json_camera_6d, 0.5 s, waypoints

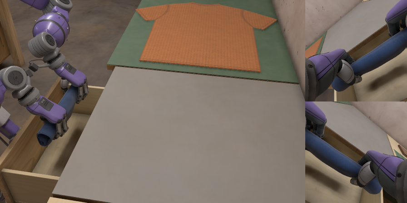R -309 94 1006, -8 77 63, 98 17 -8, 14, tips 15 26 125, 22 56 126, 4 54 125, -13 49 122. L -282 -10 1135, -9 77 63, -98 -17 8, 15, tips 16 -28 124, 21 -58 126, 4 -57 126, -12 -53 122. Base. Camera 1508, 1 -78 -62
{"right": {"position": [-0.309, 0.094, 1.006], "rotation": [0.169, -0.616, 0.769, 0.982, 0.171, -0.079], "gripper": 0.014, "thumb": [0.015, 0.026, 0.125], "index": [0.022, 0.056, 0.126], "middle": [0.004, 0.054, 0.125], "ring": [-0.013, 0.049, 0.122]}, "left": {"position": [-0.282, -0.010, 1.135], "rotation": [-0.168, 0.613, -0.772, -0.982, -0.174, 0.075], "gripper": 0.015, "thumb": [0.016, -0.028, 0.124], "index": [0.021, -0.058, 0.126], "middle": [0.004, -0.057, 0.126], "ring": [-0.012, -0.053, 0.122]}, "base": [0.000, 0.000, 0.000]}

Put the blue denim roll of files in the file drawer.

{"right": {"position": [-0.309, 0.193, 1.085], "rotation": [0.168, -0.615, 0.770, 0.978, 0.202, -0.053], "gripper": 0.000, "thumb": [0.015, 0.030, 0.124], "index": [0.021, 0.053, 0.125], "middle": [0.004, 0.054, 0.125], "ring": [-0.013, 0.049, 0.121]}, "left": {"position": [-0.281, 0.090, 1.214], "rotation": [-0.168, 0.614, -0.771, -0.978, -0.203, 0.051], "gripper": 0.011, "thumb": [0.015, -0.030, 0.124], "index": [0.021, -0.056, 0.125], "middle": [0.004, -0.057, 0.125], "ring": [-0.012, -0.053, 0.122]}, "base": [0.000, 0.000, 0.000]}
